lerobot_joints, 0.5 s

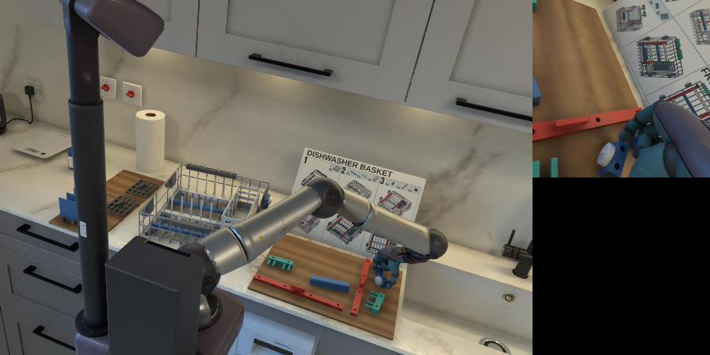R joints 37 72 -35 47 71 83 -116, 545 -407 34, 0 0 -100, 73 69 0, 32, tips 15 14 124, 15 79 125, 6 43 74, -10 40 66, -21 39 59. Torso joints 785. Base. Camera -625 -316 900, 85 23 -47, 33 -94 13
{"j1.pos": 37.1, "j2.pos": 72.2, "j3.pos": -35.1, "j4.pos": 46.6, "j5.pos": 71.2, "j6.pos": 83.0, "j7.pos": -116.0, "grip.pos": 34, "thumb_x.pos": 14.9, "thumb_y.pos": 13.9, "thumb_z.pos": 124.0, "index_x.pos": 15.2, "index_y.pos": 79.3, "index_z.pos": 125.1, "middle_x.pos": 6.4, "middle_y.pos": 43.4, "middle_z.pos": 73.9, "ring_x.pos": -10.0, "ring_y.pos": 40.3, "ring_z.pos": 65.8, "little_x.pos": -21.0, "little_y.pos": 39.3, "little_z.pos": 59.3, "t1.pos": 785.0, "forward.pos": 0.0, "left.pos": 0.0, "turn_left.pos": 0.0}

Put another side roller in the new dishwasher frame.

{"j1.pos": 37.1, "j2.pos": 72.1, "j3.pos": -35.1, "j4.pos": 46.6, "j5.pos": 71.2, "j6.pos": 83.0, "j7.pos": -116.0, "grip.pos": 8, "thumb_x.pos": 15.5, "thumb_y.pos": 24.3, "thumb_z.pos": 123.7, "index_x.pos": 15.7, "index_y.pos": 68.2, "index_z.pos": 124.8, "middle_x.pos": 6.4, "middle_y.pos": 43.4, "middle_z.pos": 72.9, "ring_x.pos": -10.0, "ring_y.pos": 40.2, "ring_z.pos": 64.9, "little_x.pos": -20.7, "little_y.pos": 39.3, "little_z.pos": 59.0, "t1.pos": 785.0, "forward.pos": 0.0, "left.pos": 0.2, "turn_left.pos": 0.0}
